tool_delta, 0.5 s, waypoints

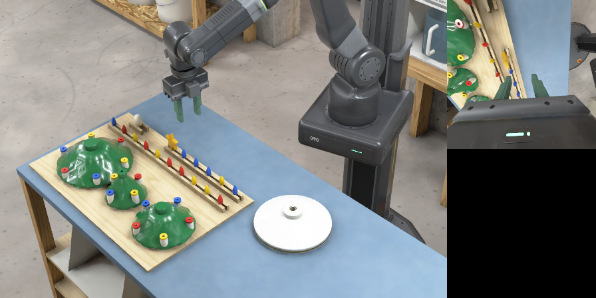R -143 1156 1590, 1 100 0, 83 0 55, 42. Base. Camera 1298, -3 63 78, 100 4 0

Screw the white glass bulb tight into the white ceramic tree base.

R684432557500500443500 B500500500
